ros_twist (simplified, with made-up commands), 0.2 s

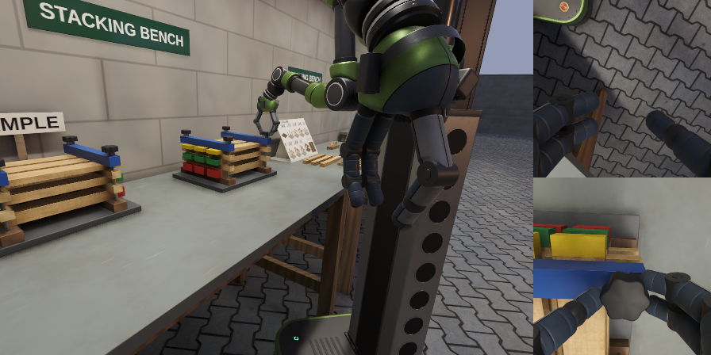R 236 -508 206, 0 0 -100, -78 63 0, 29, tips 0 -22 145, 12 23 146, -12 24 146. L 296 476 259, 0 0 -100, -9 100 0, 37, tips 0 28 145, 12 -26 146, -12 -27 147. Base. Camera 460 709 354, -18 -94 -28, -98 18 4

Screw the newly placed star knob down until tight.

right_twist: {linear: {x: -0.003, y: -0.001, z: 0.006}, angular: {x: 0.01, y: 0.00, z: -0.40}}
right_gripper: {position: 0.014}
right_thumb: {thumb_x: 0.000, thumb_y: 0.000, thumb_z: 0.000}
right_index: {index_x: 0.000, index_y: 0.000, index_z: 0.000}
right_middle: {middle_x: 0.000, middle_y: 0.000, middle_z: 0.000}
left_twist: {linear: {x: 0.000, y: 0.000, z: 0.000}, angular: {x: 0.00, y: 0.00, z: 0.00}}
left_gripper: {position: 0.038}
left_thumb: {thumb_x: 0.000, thumb_y: 0.000, thumb_z: 0.000}
left_index: {index_x: 0.000, index_y: 0.000, index_z: 0.000}
left_middle: {middle_x: 0.000, middle_y: 0.000, middle_z: 0.000}
cmd_vel: {linear: {x: 0.000, y: 0.000}, angular: {z: 0.00}}
